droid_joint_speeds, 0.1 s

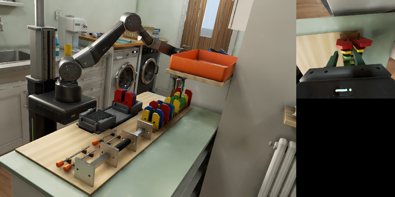R joints -53 55 53 -6 68 145, 533 486 128, 12 0 -99, 99 0 12, 48. Torso joints 517. Base. Camera 1011 -914 573, -41 84 -35, 87 48 14

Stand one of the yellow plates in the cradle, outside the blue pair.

[0.00, 0.02, -0.02, 0.00, 0.00, 0.00, 0.56, 0.000, 0.000, 0.000, 0.00]
